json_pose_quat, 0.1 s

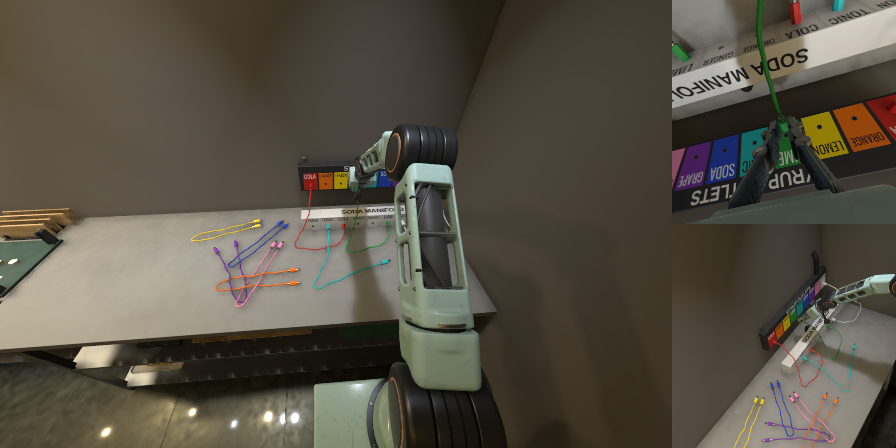R 818 -19 186, 65 -1 -76, 1 100 -1, 14. Base. Head -4 44. Camera 2 129 756, 72 -5 -69, -7 -100 0
{"arm": {"position": [0.818, -0.019, 0.186], "rotation": [0.346, 0.002, 0.938, -0.004], "gripper": 0.014}, "base": [0.000, 0.000, 0.000], "head": [-0.069, 0.767]}

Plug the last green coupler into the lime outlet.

{"arm": {"position": [0.826, -0.021, 0.186], "rotation": [0.342, -0.002, 0.940, -0.002], "gripper": 0.001}, "head": [-0.066, 0.769]}
